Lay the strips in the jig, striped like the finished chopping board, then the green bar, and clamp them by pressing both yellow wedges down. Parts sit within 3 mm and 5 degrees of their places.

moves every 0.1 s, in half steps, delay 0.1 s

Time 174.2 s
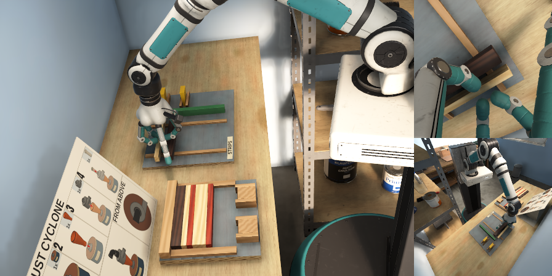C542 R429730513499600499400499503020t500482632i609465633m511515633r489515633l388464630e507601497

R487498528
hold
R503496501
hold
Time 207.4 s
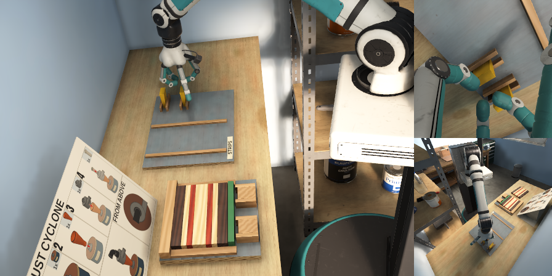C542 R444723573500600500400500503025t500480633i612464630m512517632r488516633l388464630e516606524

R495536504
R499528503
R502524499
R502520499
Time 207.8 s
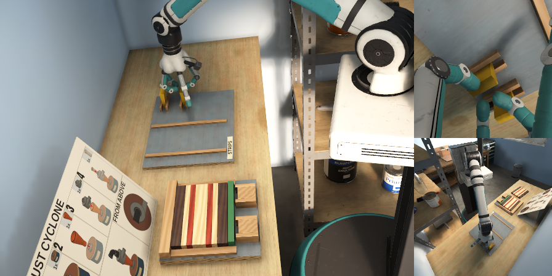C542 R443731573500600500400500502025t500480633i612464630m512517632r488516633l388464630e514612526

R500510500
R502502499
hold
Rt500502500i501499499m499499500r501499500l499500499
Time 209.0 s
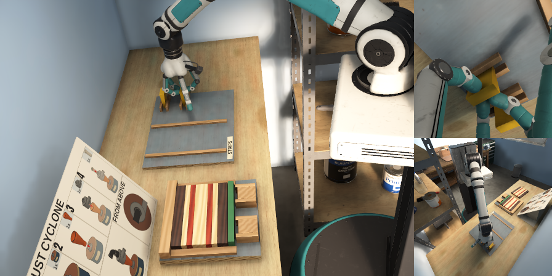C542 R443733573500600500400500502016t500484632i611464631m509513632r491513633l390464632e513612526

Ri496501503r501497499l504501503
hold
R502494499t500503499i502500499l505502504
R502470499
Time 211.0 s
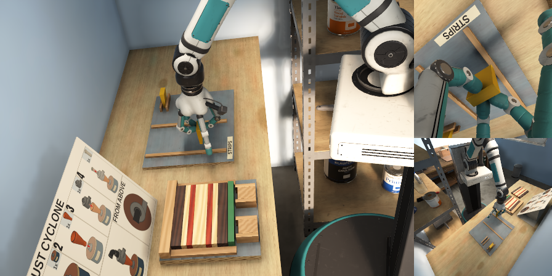C542 R462721506497600508400496502015t500485633i597469640m509513633r491513633l399467639e526579490

R529498401503500501500
R527500402
R528498404501500502500
R531498405503500501500
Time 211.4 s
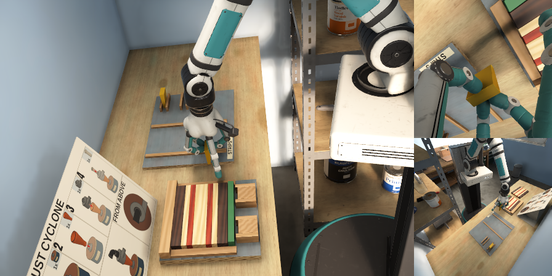C542 R468722484495599510400495502015t500485633i598468640m509513633r491513633l399467639e529575479

R531498405
R530498403501500502500
R530498403503500501500
R530498403
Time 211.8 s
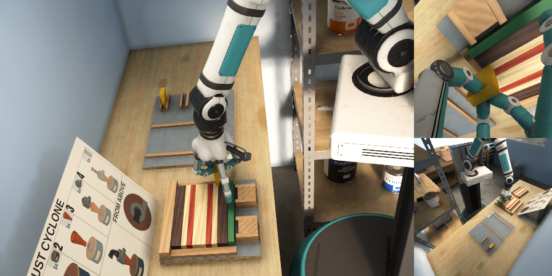C542 R474721462494599512400494502015t500485633i598468640m509513633r491513633l399467639e532574468

R528500404501500502500
R528498404501500502500
R529498406503500501500
R524498423
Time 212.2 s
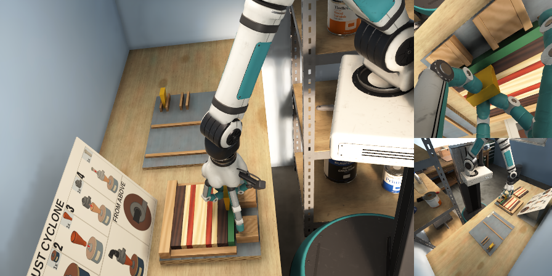C542 R480722441493599515400493502015t500485633i598468640m509513633r491513633l399467639e535575457

R518498444i500500501m501497499r499497499
R509498473
R504498494
hold
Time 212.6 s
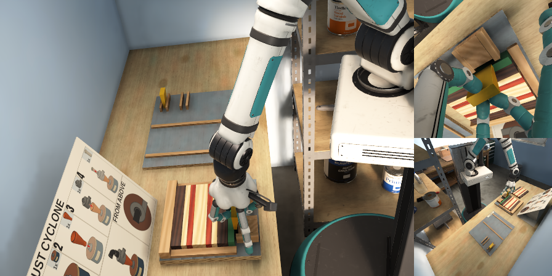C542 R484722428493598516400493502015t500485633i598468640m509513633r491513633l399467639e537576451

hold
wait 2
R501498504
hold
hold
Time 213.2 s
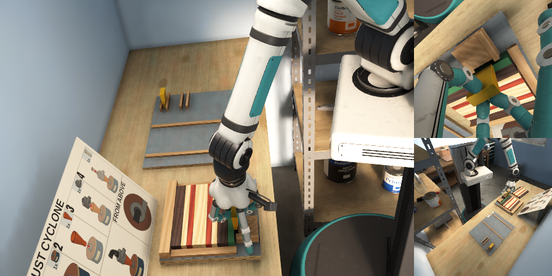C542 R484721428493599515400493502015t500485633i598468641m509513633r491513633l399467639e537576451

hold
R502504499
R504510499501502502500
R504512499
R502512499
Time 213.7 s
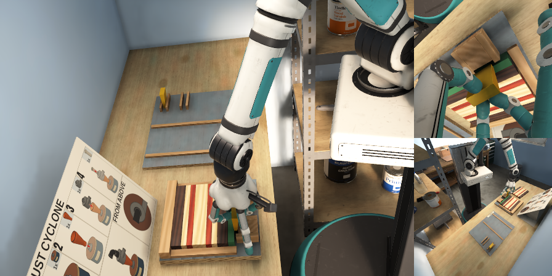C542 R484723428493598516400492502015t500485633i598468641m509513633r491513633l399467639e536577450

R502508499496500500500
R503504501491500499500
R503506507481500501500
R501512515475500501500
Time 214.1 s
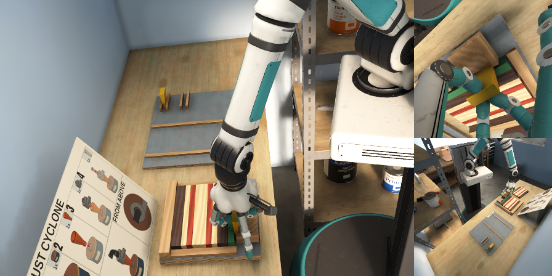C542 R484725427493599513400492503015t500485633i598468641m509513633r491513633l399467639e535578450

R499518513482500503500
R498522507
R501514502t500501500m500499500r500499500
Rt500499500m500501500r500501500
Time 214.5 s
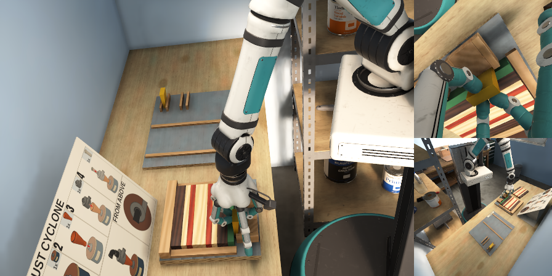C542 R483729429492600500400492504015t500485633i598468641m509513633r491513633l399467639e532578453

Rr499501500
Rt500499500m501501500
Rt500499500m501501500r499501500
Rt500497500m502502500r498502500
hold
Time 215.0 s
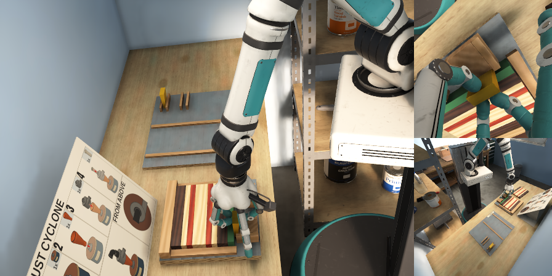C542 R483730429492600500400492504019t500483633i598468641m510514633r490514633l399467639e532578453

Ri503499498l498499498
Ri509497494l493498495
Ri511496492l491497493
Rt500500499i509497492l492497493
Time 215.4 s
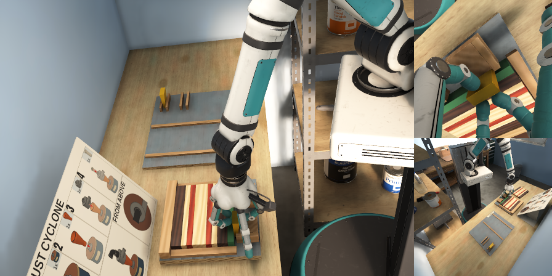C542 R483730429492600500400492504023t500480633i603467638m511516633r488516633l395466636e532578453

Ri506498495r500500499l495498495
Rl497499497
Rl498499498
R501494504t500499500i504499496r499501500
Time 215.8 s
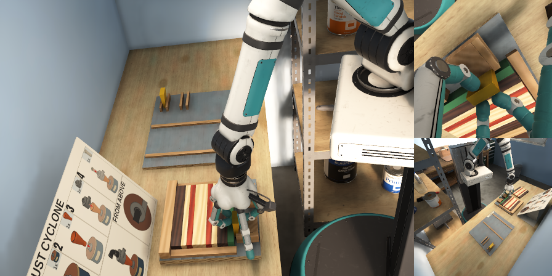C542 R483730429492600500400492504023t500480632i610464632m511516633r489516632l391465633e532578453

R499474509l496499496
R495456521
R483462551499500498500i503499497
R471480581i502499497l498499498
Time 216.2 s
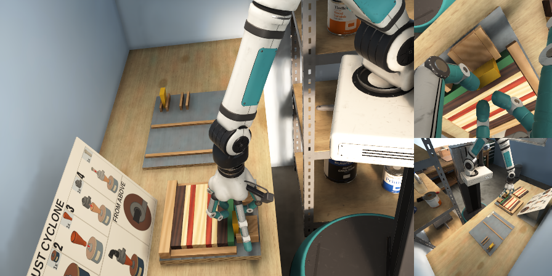C542 R482724432492600500400492504025t500479632i610465632m511516633r488517633l391465633e535575456

R465494594
R466498596501500497500i504499496
R465498594i502499498l496499496
R465498594
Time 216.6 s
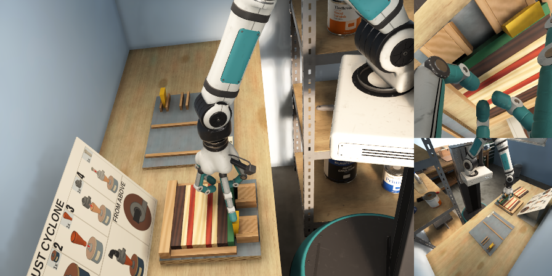C542 R474722453494600500400494504025t500479632i610465632m511516633r488517633l391464633e532574466

R466498596i502499498
R464498597502500499500i504499496
R466498596
R465498594
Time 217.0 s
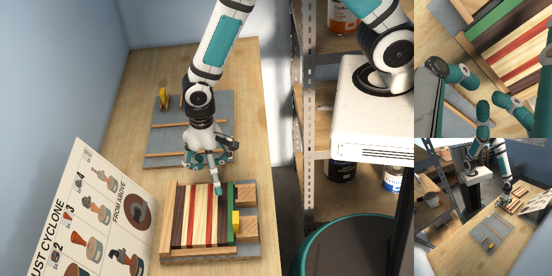C542 R466722474495600500400495503025t500479632i610464632m511516633r488517633l391465633e528576476

R465498594500500500500
R466498596501500497500i502499497
R466498596
R465500594
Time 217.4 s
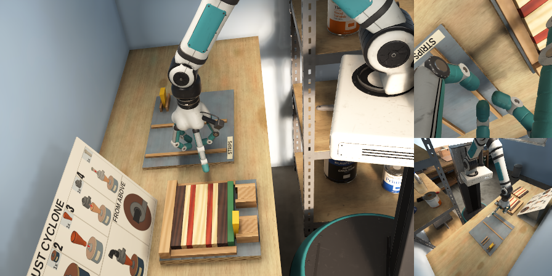C542 R456722498496600500400496503025t500479632i609465633m511516633r488517633l391465633e523581489

R465498594500498500500i502499498
R466498596
R466498596502500499500i502499498
R465498594i504499496
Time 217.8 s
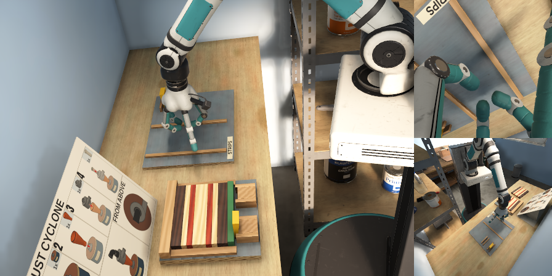C542 R448723519497600500400497503025t500479632i608465633m511516633r488517633l391465633e519587499

R465498594502500499500
R465498594
R465498594500500500500
R466498596499500498500
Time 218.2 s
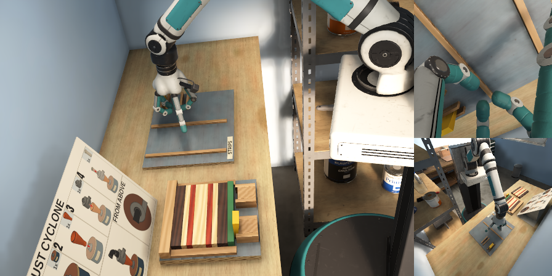C542 R441722538498600500400498502025t500479632i608465633m511516633r488517633l391465633e515593506

R466498596
R465498594
R465498594502500499500
R467498589
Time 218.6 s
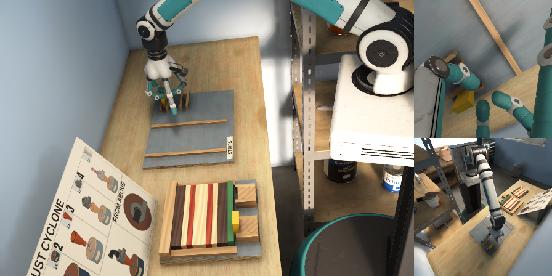C542 R432722562500600499400500502025t500479632i608465633m511516633r488517633l391465633e510610519

R472498574
R480498555i506498494
R490498530
Ri504499496
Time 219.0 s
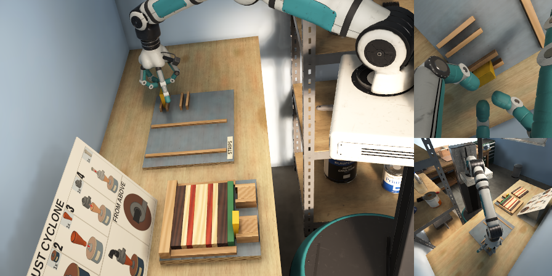C542 R427723574500600500400500502025t500479632i610464632m511516633r488517633l391465633e508622525

Ri504499496
hold
Ri504499496
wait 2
R503498497
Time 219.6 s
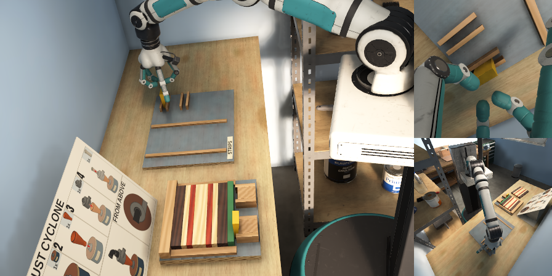C542 R427723574500600500400500502025t500479632i610465632m511516633r488517633l391465633e508622525

hold
hold
hold
R498516501
R496534500
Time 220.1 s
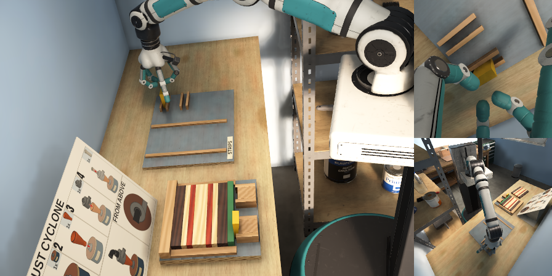C542 R427723574500600500400500502025t500479632i610465632m511516633r488517633l391465633e508621524

R496536500
R498528501500500500500
R502524499
R502520499
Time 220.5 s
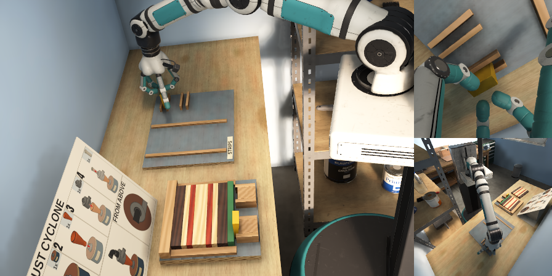C542 R426730574500600500400500502025t500479632i610465632m511516633r488517633l391465633e507628525

R502510499
hold
hold
Rt500502500i503499497m499498499r501499500
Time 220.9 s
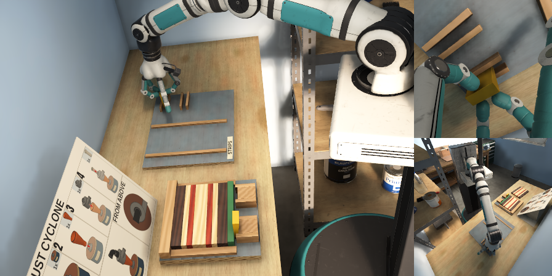C542 R426733574500600500400500502025t500479632i610465632m511516633r488517633l391465633e506630525

R502498499t500505500m497495499r503496500
hold
Rt500505500m497496500r503496500
Rt500499500m500501500r503496500
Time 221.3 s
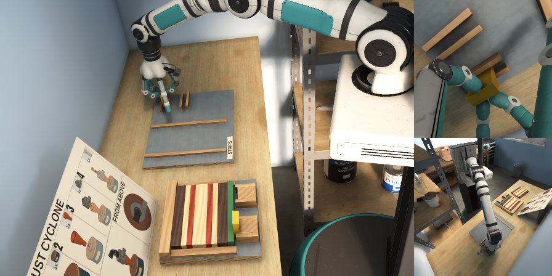C542 R426733574500600500400500502017t500483633i610465632m509513633r490514633l391465633e506630525

Rt500501499m499499499r500499499
Rt500503498i501499499m499497498r501498498l498499498
Ri499500501l501500501
Ri497501502m499498499l502501502
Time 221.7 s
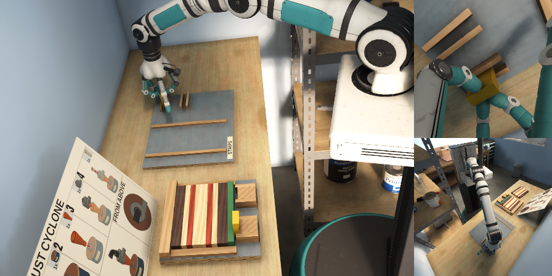C542 R426733574500600500400500502015t500484633i610464632m509512632r491513632l392465633e506630525

Rt500503498i496501503l503501502
Ri497501503l503501502
Ri494502504
Rl504501503
R502494499m499497498l505502504
R502470499i496501503
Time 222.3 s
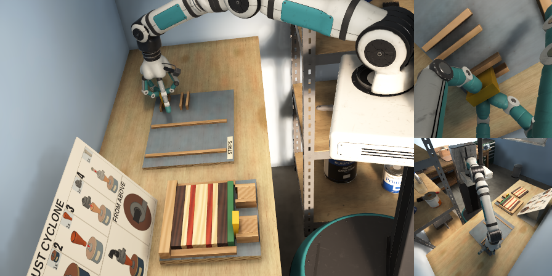C542 R426733574500600500400500502015t500484632i601467638m508512633r491513632l396466637e506630525

R504446494
R518444468
R532458439503500501500
R542474418504500500500
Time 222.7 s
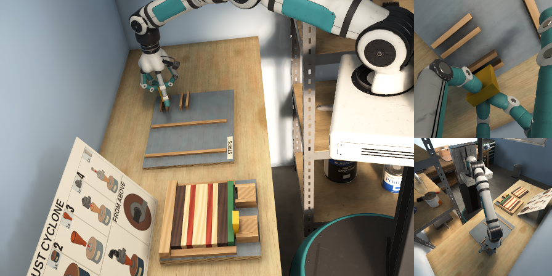C542 R427725571500600500400500502015t500484632i599468640m508512632r491513632l400468640e508620523

R547490408504500500500i501500499l499500499
R548498405503500501500
R550500404503500501500
R550498406i499500500r500498499l502500501
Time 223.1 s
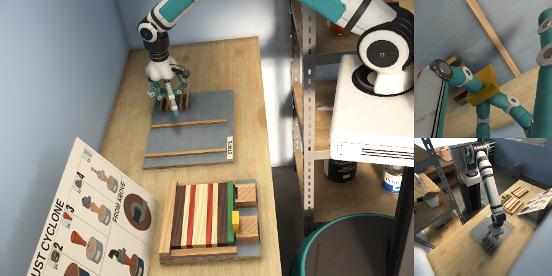C542 R437721552498600503400498502015t500484632i598468640m508512632r491513632l400468639e513600513

R548498407503500501500
R548498407503500501500
R548498405503500501500
R548498407503500501500
